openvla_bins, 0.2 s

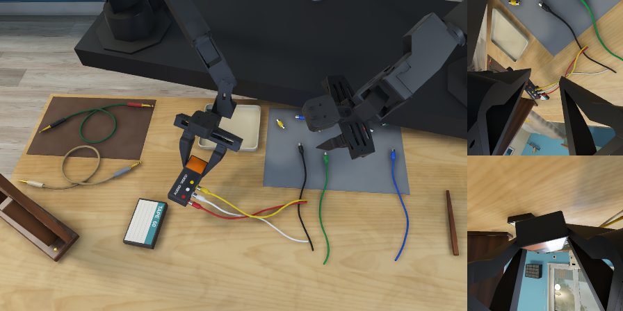R -86 30 885, -36 90 26, 91 39 -10, 43. L 161 -37 770, -43 35 83, 30 93 -24, 37. Camera 824, -8 -55 -83

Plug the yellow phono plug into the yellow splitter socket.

135 141 131 123 155 150 152 164 123 112 131 125 114 148
